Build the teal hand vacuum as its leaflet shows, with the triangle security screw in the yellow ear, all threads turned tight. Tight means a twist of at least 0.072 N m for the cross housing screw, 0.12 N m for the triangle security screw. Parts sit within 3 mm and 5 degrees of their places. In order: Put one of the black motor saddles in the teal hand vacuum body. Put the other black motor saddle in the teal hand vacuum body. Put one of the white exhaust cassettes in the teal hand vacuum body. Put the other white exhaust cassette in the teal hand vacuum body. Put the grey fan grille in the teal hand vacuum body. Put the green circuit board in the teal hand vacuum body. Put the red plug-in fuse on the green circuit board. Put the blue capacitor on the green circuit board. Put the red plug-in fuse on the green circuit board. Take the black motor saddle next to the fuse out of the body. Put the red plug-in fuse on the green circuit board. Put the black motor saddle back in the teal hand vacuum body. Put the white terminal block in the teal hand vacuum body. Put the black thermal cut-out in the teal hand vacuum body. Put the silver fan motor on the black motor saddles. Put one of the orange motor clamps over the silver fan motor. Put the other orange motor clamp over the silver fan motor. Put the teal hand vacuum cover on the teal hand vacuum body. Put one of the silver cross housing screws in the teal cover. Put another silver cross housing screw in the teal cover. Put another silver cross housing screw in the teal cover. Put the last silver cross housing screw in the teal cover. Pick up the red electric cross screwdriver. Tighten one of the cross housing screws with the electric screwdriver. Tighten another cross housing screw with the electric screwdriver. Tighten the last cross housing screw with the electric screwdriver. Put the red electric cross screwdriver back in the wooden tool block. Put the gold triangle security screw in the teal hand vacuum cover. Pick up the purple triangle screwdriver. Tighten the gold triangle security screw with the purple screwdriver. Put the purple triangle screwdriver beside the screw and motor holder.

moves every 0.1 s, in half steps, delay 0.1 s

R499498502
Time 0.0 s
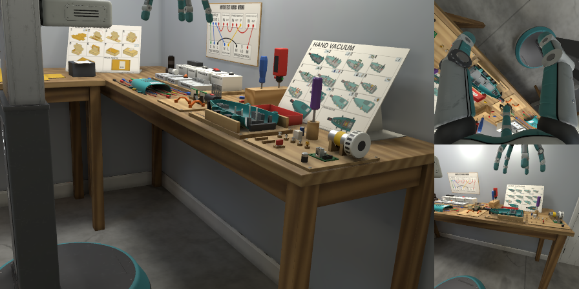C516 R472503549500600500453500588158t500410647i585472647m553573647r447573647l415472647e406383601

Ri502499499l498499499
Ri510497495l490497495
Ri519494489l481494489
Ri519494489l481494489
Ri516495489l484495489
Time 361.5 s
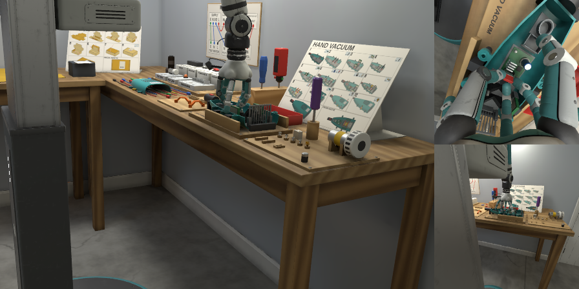C516 R515570608499600506600500510017t500484646i582473647m512514648r491512647l390464630e480414587

R498500499
hold
hold
hold
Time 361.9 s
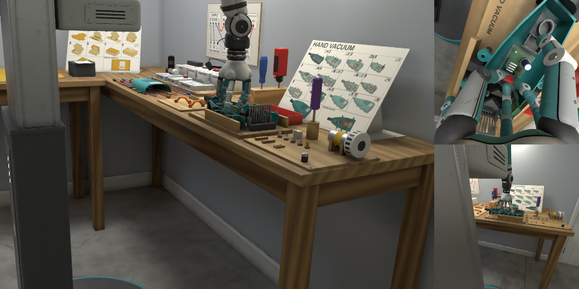C516 R515570608500600506600500510017t500484646i582473647m512514648r491512647l390464630e480414587

R499500497
R499502497
hold
hold
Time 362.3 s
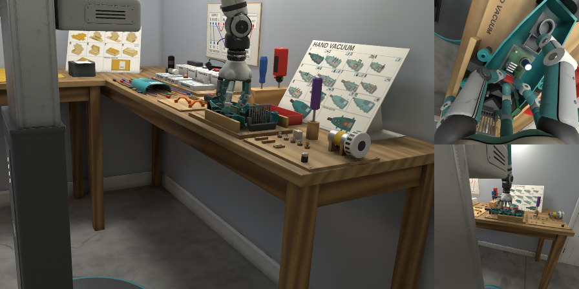C516 R515571608500600506600500510017t500484646i582473647m512514648r491512647l390464630e480414587

R498502499500502500500
hold
Rt500499500m497499498
R498502496m496498498r500499500
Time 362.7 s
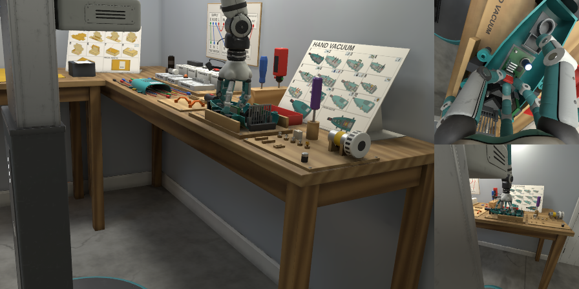C516 R515571608500600506600500509017t500484646i582473647m511514648r492512647l390464630e480414587

Rt500499501m495498498
Rm495496497
Rt500502500m496495497r499500501
Rt500504499m499493497r499501501
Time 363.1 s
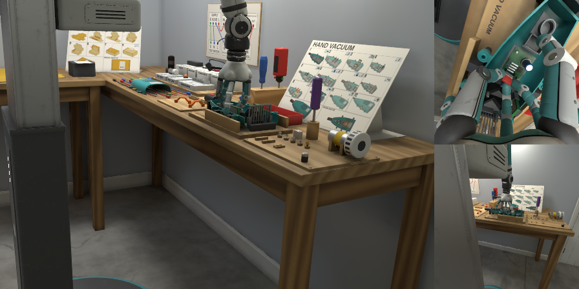C516 R515571608500600506600500509016t500482648i582473647m507514646r492511646l390464630e480414587

R499498497500498500500
R501498498499494502500
R503498499500490504500
R503500499499488506500t500502498m502500501r500501500
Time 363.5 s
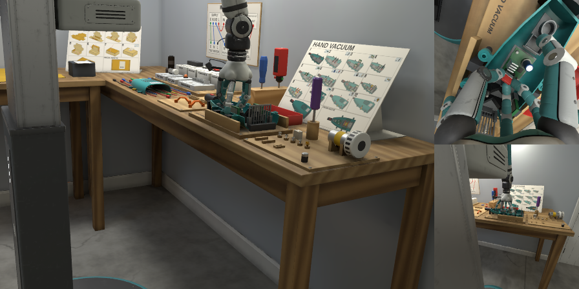C516 R515571608498600506599502513016t500482648i582473647m508513646r492511647l390464630e481415587

R501500498499488506500t500504497m503500502
R501500498500488504500m505500502
R501498498498490503500t500505496
R500498500m503496499
